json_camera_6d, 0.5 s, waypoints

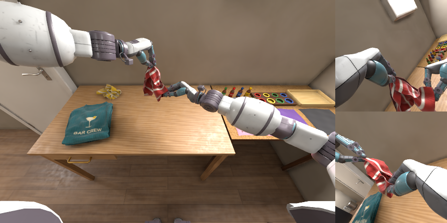R -6 -102 695, -94 22 26, -1 -77 63, 0, tips 22 51 154, 32 65 156, 6 60 154. L -81 -248 623, 29 28 92, -51 85 -10, 0, tips 22 -48 154, 32 -61 154, 7 -60 154. Base. Head 0 49. Camera 1545, 0 -66 -75
{"right": {"position": [-0.006, -0.102, 0.695], "rotation": [-0.339, -0.593, -0.730, -0.010, -0.774, 0.634], "gripper": 0.000, "thumb": [0.022, 0.051, 0.154], "index": [0.032, 0.065, 0.156], "middle": [0.006, 0.060, 0.154]}, "left": {"position": [-0.081, -0.248, 0.623], "rotation": [0.810, 0.438, -0.390, -0.510, 0.854, -0.100], "gripper": 0.000, "thumb": [0.022, -0.048, 0.154], "index": [0.032, -0.061, 0.154], "middle": [0.007, -0.060, 0.154]}, "base": [0.000, 0.000, 0.000], "head": [0.001, 0.848]}

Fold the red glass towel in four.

{"right": {"position": [0.023, -0.142, 0.658], "rotation": [-0.552, -0.477, -0.684, -0.041, -0.804, 0.593], "gripper": 0.000, "thumb": [0.025, 0.085, 0.139], "index": [0.028, 0.042, 0.145], "middle": [0.007, 0.050, 0.149]}, "left": {"position": [-0.089, -0.227, 0.635], "rotation": [0.789, 0.457, -0.411, -0.519, 0.854, -0.046], "gripper": 0.000, "thumb": [0.025, -0.081, 0.139], "index": [0.028, -0.041, 0.146], "middle": [0.006, -0.050, 0.149]}, "base": [0.000, 0.000, 0.000], "head": [0.001, 0.848]}
